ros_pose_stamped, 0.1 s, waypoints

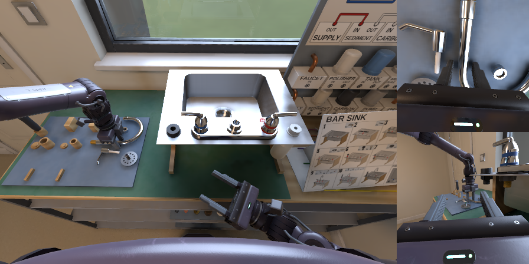R 290 -33 184, 46 87 19, 88 -47 0, 66. L 538 346 23, 0 0 -100, 100 -3 0, 35. Base. Head 0 53. Camera 128 0 646, 60 0 -80, 0 -100 0
right_pose: {position: {x: 0.2896, y: -0.0330, z: 0.1841}, orientation: {x: -0.544, y: -0.327, z: -0.663, w: 0.396}}
right_gripper: {position: 0.0659}
left_pose: {position: {x: 0.5377, y: 0.3462, z: 0.0235}, orientation: {x: -0.717, y: -0.697, z: 0.000, w: 0.002}}
left_gripper: {position: 0.0352}
base: {forward: 0.0000, left: 0.0000, turn_left: 0.000}
head: {pan: 0.001, tilt: 0.925}

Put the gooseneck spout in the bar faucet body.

right_pose: {position: {x: 0.2897, y: -0.0329, z: 0.1841}, orientation: {x: -0.542, y: -0.325, z: -0.665, w: 0.397}}
left_pose: {position: {x: 0.5379, y: 0.3470, z: 0.0239}, orientation: {x: -0.717, y: -0.697, z: -0.001, w: 0.002}}
left_gripper: {position: 0.0002}
base: {forward: -0.0004, left: -0.0004, turn_left: 0.000}
head: {pan: 0.004, tilt: 0.914}
